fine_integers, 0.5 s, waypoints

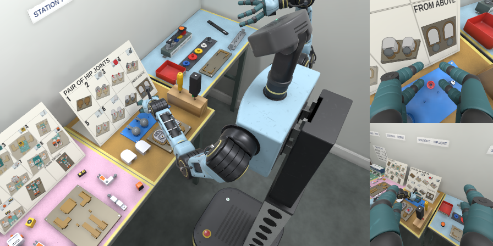R 328 -329 520, 84 45 -29, 49 -87 7, 112, tips 19 -66 131, 19 66 131, -19 66 131, -19 -66 131. L 620 -61 60, 66 -39 -64, -51 -86 0, 27, tips 19 21 131, 19 -21 131, -19 -21 131, -19 22 131. Base. Camera -69 662 1155, 34 -52 -79, -84 -55 0
32763,-32886,51969,-22496,-6594,-16970,11170,1858,-6586,13115,1857,6569,13122,-1857,6569,13122,-1857,-6570,13121,62021,-6078,6050,25645,-7071,11947,2652,1856,2127,13129,1857,-2145,13096,-1857,-2134,13116,-1857,2174,13096,0,0,0

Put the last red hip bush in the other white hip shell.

32758,-32914,51962,-22489,-6606,-16985,11170,1858,-6583,13116,1857,6567,13122,-1857,6567,13122,-1857,-6567,13122,62250,-6108,4647,25694,-7031,11983,2665,1856,2175,13052,1857,-2120,13091,-1857,-2196,13107,-1857,2173,13090,34,-21,-1
